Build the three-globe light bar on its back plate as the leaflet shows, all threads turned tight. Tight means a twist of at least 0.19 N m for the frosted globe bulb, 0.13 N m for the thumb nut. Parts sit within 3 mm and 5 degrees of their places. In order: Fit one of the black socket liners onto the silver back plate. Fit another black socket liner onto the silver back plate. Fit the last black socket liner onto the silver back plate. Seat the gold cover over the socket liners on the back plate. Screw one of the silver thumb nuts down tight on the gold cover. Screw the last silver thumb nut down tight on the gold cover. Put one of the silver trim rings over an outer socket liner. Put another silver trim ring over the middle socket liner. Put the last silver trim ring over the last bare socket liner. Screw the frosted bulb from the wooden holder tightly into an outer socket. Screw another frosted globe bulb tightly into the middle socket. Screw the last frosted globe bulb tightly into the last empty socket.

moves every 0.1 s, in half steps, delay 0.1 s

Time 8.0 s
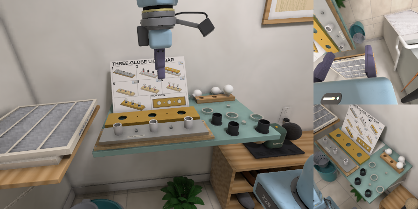C526 R500522340500600501506501400072e576455315

hold
R510510507500506500500
R529526518500514500486
R545540529500522500500
R555550536500530500500
R557556539500532500500
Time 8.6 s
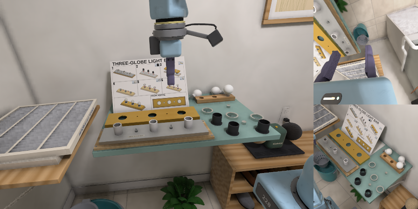C526 R507529344500600501494501400058e579454315

R560556540500532500500
R560556542500532500500
R560556542500532500500
R560556542500532500500
R559556541500532500500
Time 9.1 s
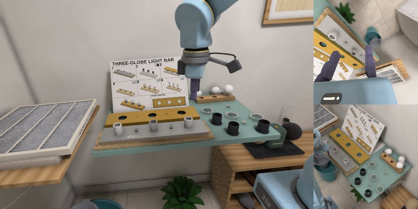C526 R525546356500600500461500408058e584454317

R557558542502532499500
R558556544502532499500
R559556545500532500500
R557556545500532500500
R558556546500532500500
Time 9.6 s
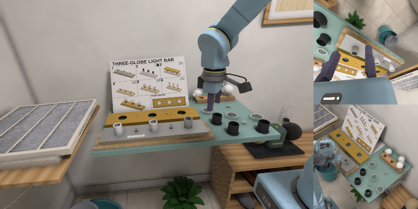C526 R540561367500600500437500422058e581454321

R558556546500532500500
R561556547502532499500
R558556546502530499500
R558556546500532500500
R559556548500532500500
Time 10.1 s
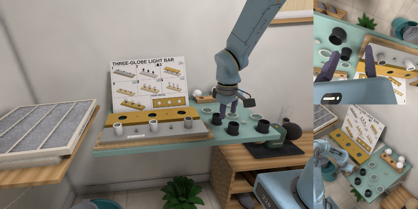C526 R558578381500600500415500448058e570460336

R553550543502528499500
R542540536502524499500
R527526522500514500500
R513512510500506500500
hold
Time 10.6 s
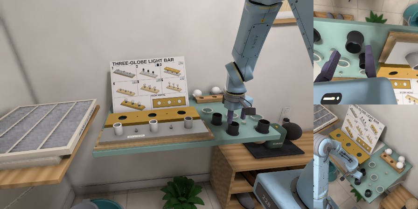C526 R568588389500600500407500464058e567465349

hold
hold
R500500503
R502510513
R504526522
R503542518
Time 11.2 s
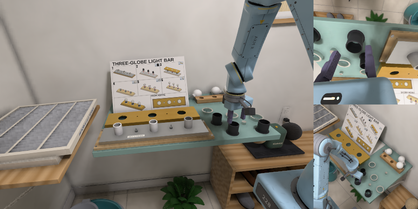C526 R568589391500600500407500464058e567467353

R502550506
R501542502
R502526499500500500489
R503512500
R506504501
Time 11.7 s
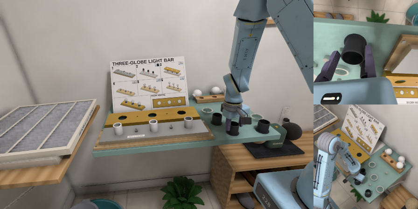C526 R569599392500600500407500464058e566472362

R504500502
hold
hold
R500500500500500500460
R500500500500500500460
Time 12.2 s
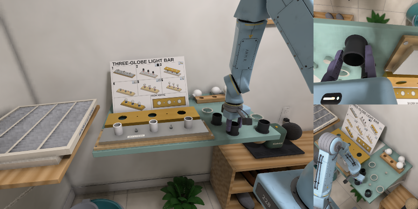C526 R569599393500600500407500464047e567472362

R500500500500500500460
R500500500500500500490
R500500500500500500490
R500500500500500500490
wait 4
R497478500
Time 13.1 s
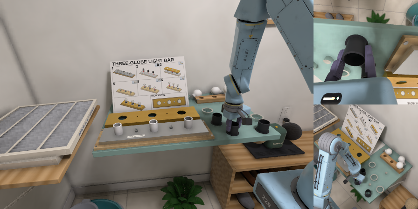C526 R569599393500600500407500464041e567472362

R491454502
R467442503
R442444506500502500500
R425450507
R420456508500502500500
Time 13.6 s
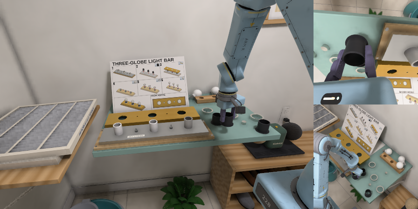C526 R558585394500600500406500465041e562467348

R416460508500504500500
R418464507
R429472506
R446480505498502501500
R470488503
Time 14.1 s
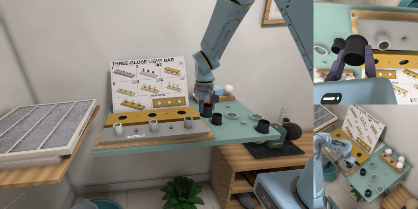C526 R538576396500600500405500468041e555467341

hold
R500500500501500502500
hold
hold
R482500503
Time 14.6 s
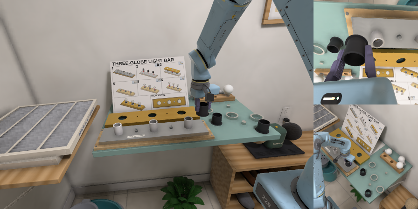C526 R537576396500600500405500468041e554467340

R462500506
R445504507
R442508506
R456514505
R475520504
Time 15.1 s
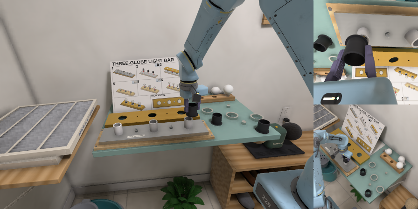C526 R525577398500600500405500468041e548471341

R491520502500500500500
R498518501
R500516500
R500516500
R500524500
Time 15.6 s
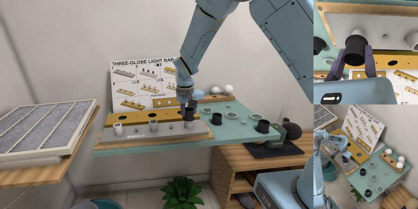C526 R523582398500600500405500468041e545474343

R500534500
R500538500
R500536500
R500524500
R500516500
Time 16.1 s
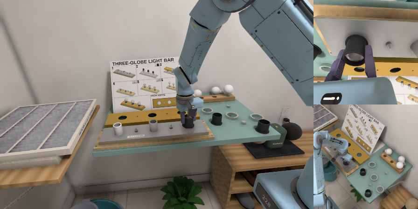C526 R523591398500600500405500468041e541478347

hold
hold
hold
R500502500500500500510
hold
hold
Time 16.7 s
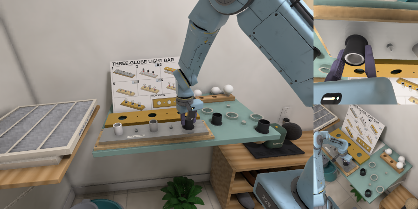C526 R523593398500600500405500468044e540479348

hold
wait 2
R497498500
R493492498
R496468498
R506444501500500500507
